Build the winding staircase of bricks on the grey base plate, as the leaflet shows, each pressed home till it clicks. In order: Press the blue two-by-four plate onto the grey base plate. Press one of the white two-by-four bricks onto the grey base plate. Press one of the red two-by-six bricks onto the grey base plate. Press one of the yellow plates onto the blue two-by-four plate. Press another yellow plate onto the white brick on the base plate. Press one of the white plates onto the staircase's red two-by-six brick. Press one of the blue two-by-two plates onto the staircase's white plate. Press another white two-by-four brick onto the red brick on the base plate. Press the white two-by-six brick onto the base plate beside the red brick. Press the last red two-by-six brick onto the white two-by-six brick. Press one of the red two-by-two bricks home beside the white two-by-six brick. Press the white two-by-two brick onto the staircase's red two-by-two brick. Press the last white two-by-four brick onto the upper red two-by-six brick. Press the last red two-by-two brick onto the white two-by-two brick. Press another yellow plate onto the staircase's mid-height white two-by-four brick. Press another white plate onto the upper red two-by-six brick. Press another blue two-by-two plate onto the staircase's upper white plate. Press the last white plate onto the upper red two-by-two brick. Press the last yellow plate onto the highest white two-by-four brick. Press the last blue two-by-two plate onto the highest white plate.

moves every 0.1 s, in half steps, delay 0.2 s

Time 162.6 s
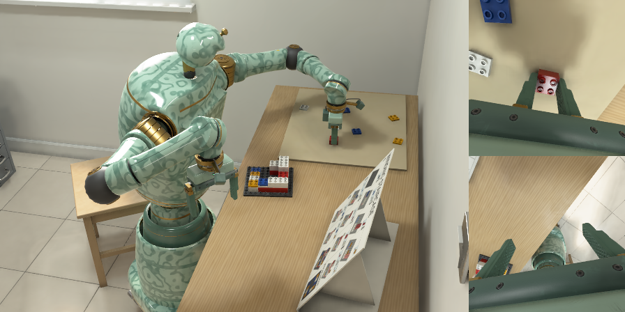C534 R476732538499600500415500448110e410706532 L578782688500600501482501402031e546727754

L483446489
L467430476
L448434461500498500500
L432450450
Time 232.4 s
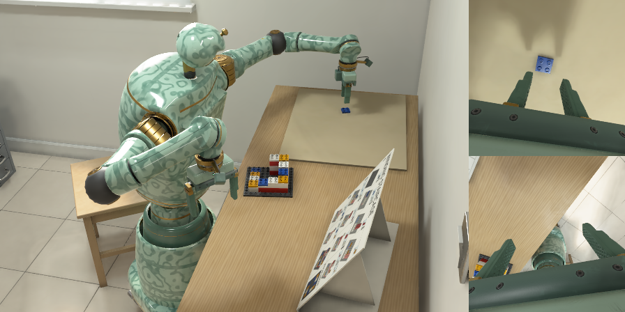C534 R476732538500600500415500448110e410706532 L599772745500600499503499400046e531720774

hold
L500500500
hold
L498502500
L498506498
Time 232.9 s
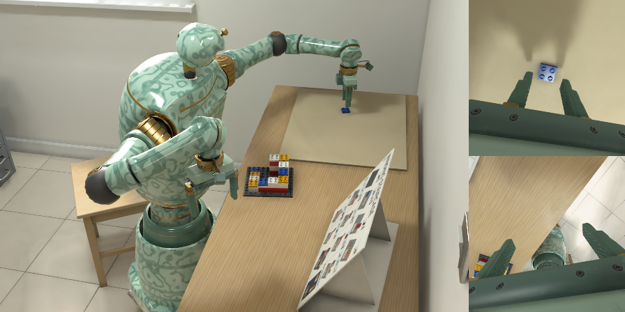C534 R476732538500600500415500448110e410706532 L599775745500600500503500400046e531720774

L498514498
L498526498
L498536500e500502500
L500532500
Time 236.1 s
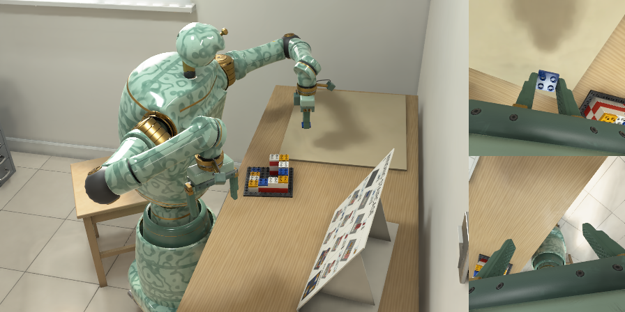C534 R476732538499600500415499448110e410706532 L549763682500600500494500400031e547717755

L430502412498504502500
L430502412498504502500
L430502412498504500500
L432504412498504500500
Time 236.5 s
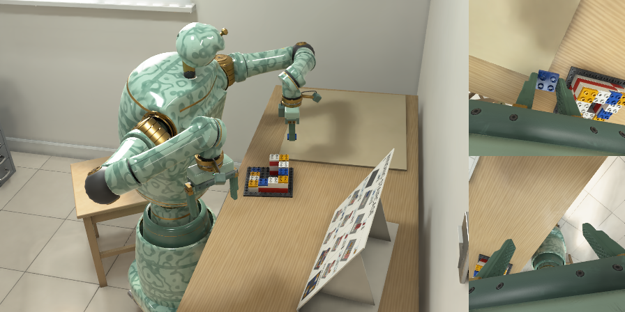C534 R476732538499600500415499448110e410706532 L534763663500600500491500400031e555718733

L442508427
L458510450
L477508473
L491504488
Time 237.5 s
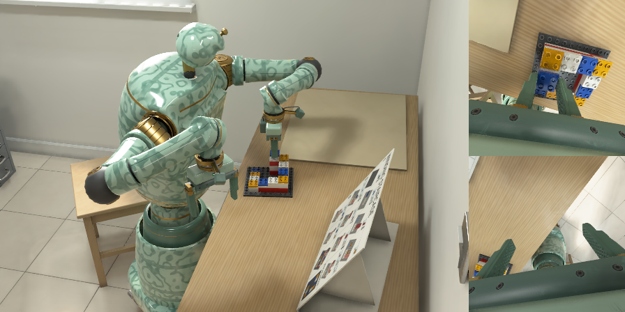C534 R476732538500600500415500448110e410706532 L521765647500600499489499401031e556720711

L498504498
L498504500
L498504500
L498506500
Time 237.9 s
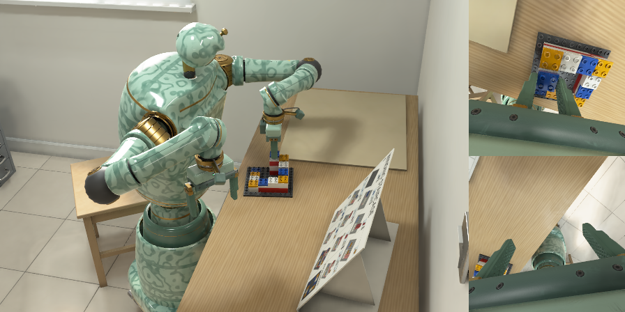C534 R476732538499600500415500448110e410706532 L521766646500600499489499401031e556721710

L500506500
L500508502
L500512502
L500516502
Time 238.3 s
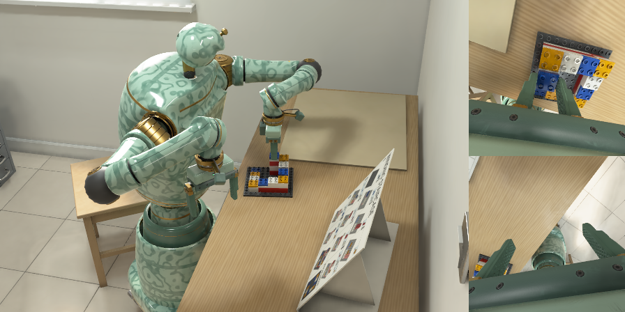C534 R476732538500600500415500448110e410706532 L521767646500600499489499401031e556722710

L500520502
L500522502
hold
hold
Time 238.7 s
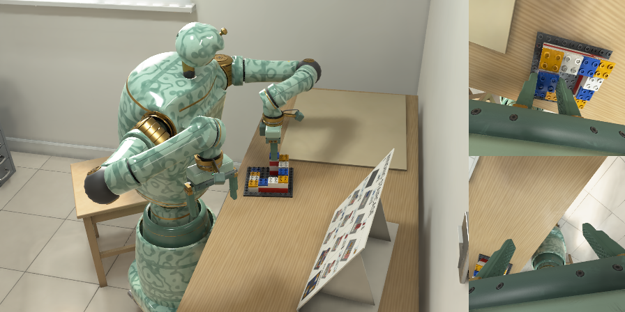C534 R476732538500600500415500448110e410706532 L521769646500600499489499401031e556723710

L500506502
L498500502498500502500
L498494502
L498490502498500500500
hold
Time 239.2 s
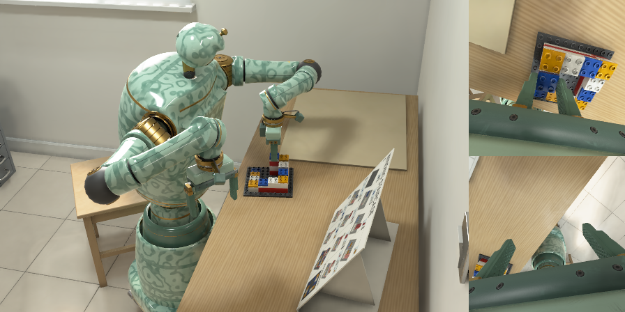C534 R476732537499600500415500448110e410706532 L521769646500600498489498401031e556723711

hold
hold
L500502500
L500506500
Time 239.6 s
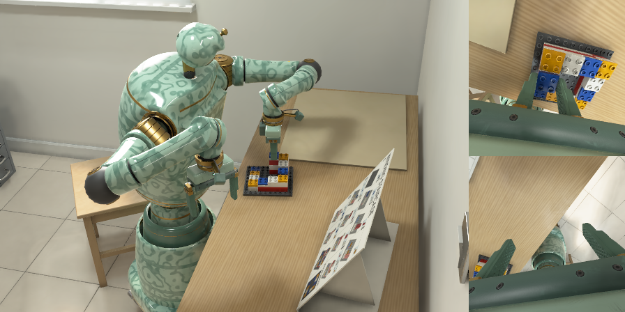C534 R476732538500600500415500448110e410706532 L520768646500600498489498401031e556722711

L500508500502500500500
L500508500
hold
hold
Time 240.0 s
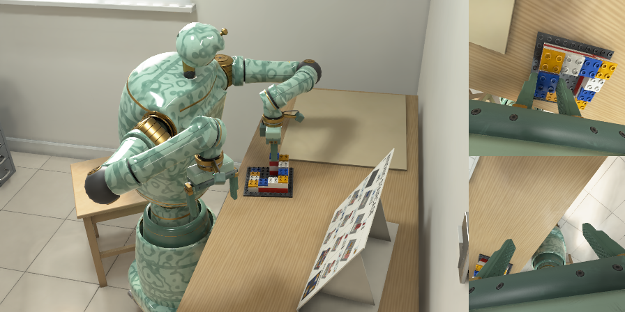C534 R476731538500600500415500448110e410706532 L521769646500600499489499401031e556723711

L500504500
L500500500500500500510
L500498500500500500509
hold
hold
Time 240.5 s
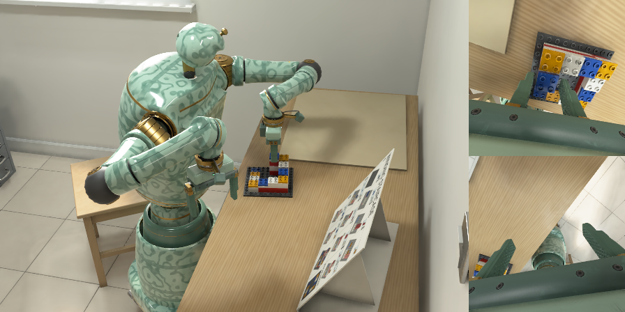C534 R476732538499600500415500448110e410706532 L521769646500600499489499401040e556723711

L498498502
L498490502
L500482500
L500478500
L500480502
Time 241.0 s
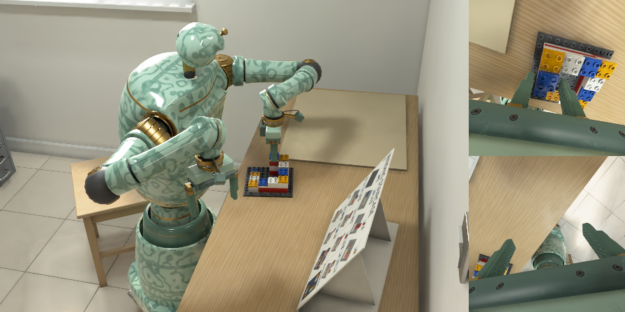C534 R476732538500600500415500448110e410706532 L521767646500600499489499401040e556721711

L500486502
hold
hold
L498500500500500500460
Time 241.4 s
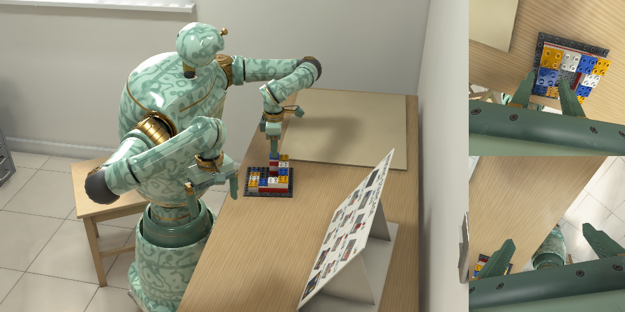C534 R476732538500600500415500448110e410706532 L521764647500600499489499401040e556720711

hold
hold
hold
hold
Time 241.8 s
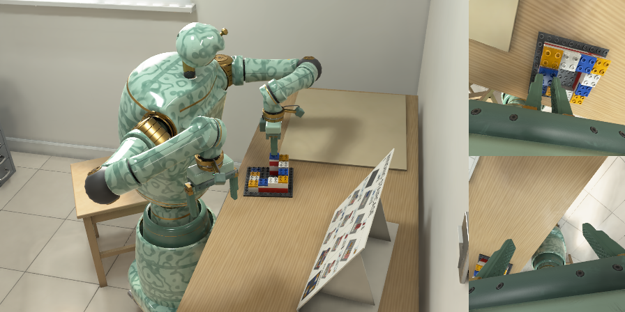C534 R476732538499600500415500448110e410706532 L521764646500600499489499401000e556720710

L500504500
L500510500
L500512500
L498512502
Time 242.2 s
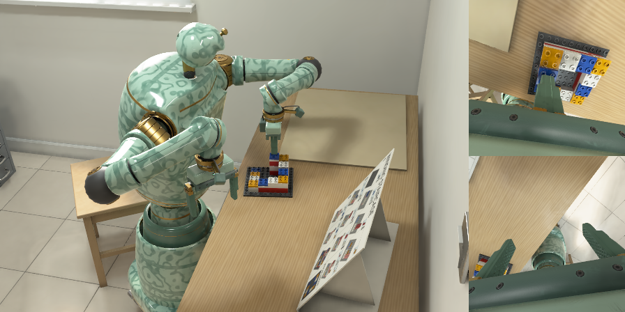C534 R476732538500600500415500448110e410706532 L521765646500600499489499401000e556720710

L498510502
L498514502
L500516502
L500518502
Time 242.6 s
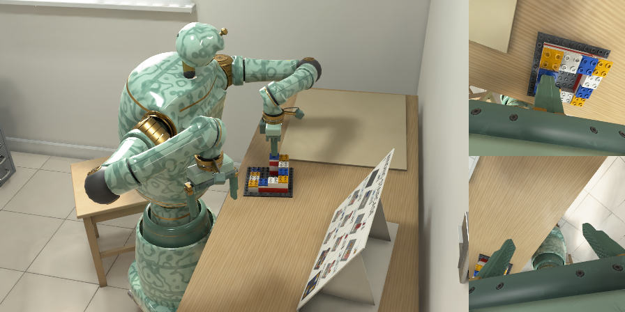C534 R476732538500600500415500448110e410706532 L521766646500600498489498401000e556721711

hold
hold
L498504502
L498488502
L500472500500500498500
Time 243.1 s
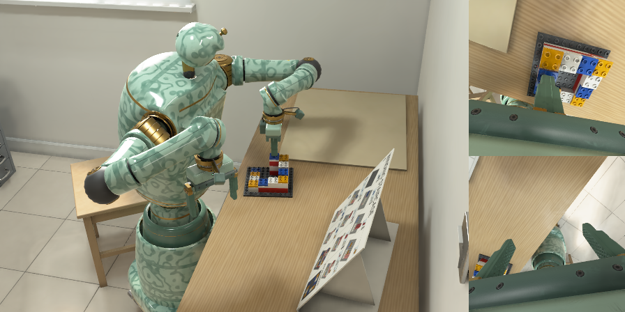C534 R476732538499600500415500448110e410706532 L521766646500600499489499401000e556721711

L500454500496500496540
L502434502486500491540
L506420506479500487540
L509430516473500485519
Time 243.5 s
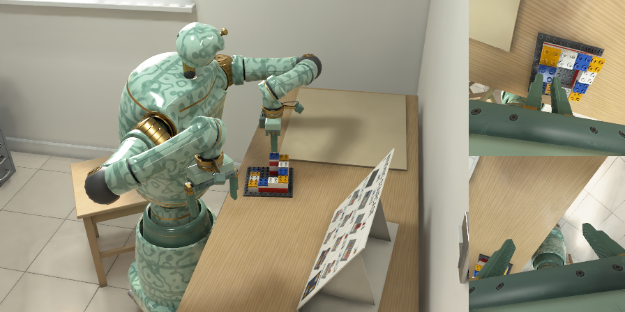C534 R476732537500600500415500448110e410706532 L521754646504600492489493401053e556715712

L511452523473500483500
L511476525477500485500
L507490518485500489500
L503498510
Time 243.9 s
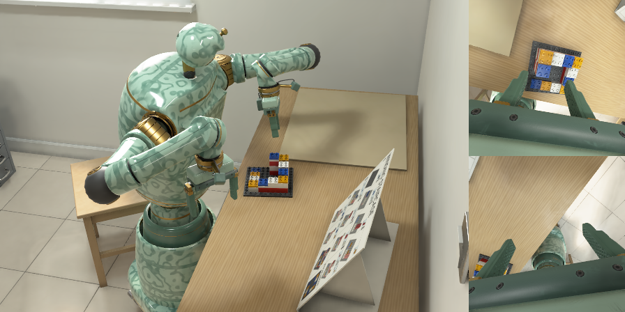C534 R476732538500600500415500448110e410706532 L523745651515595474487476404060e556711722

hold
hold
hold
hold
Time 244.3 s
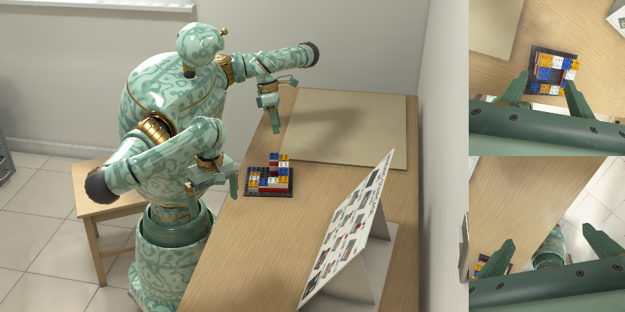C534 R476732538500600500415500448110e410706532 L524745652517595473487475404060e555711724

hold
hold
hold
hold
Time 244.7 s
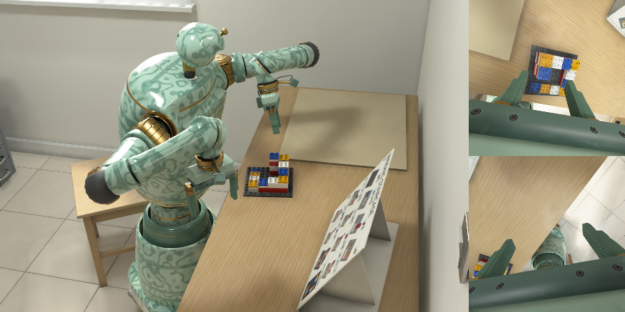C534 R476732538500600500415500448110e410706532 L524745652517595473487475404060e555711724

hold
hold
hold
hold
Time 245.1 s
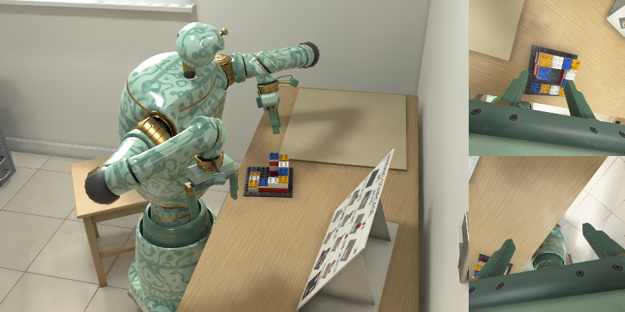C534 R476732538500600500415500448110e410706532 L524745652517595473487475404060e555711724

done
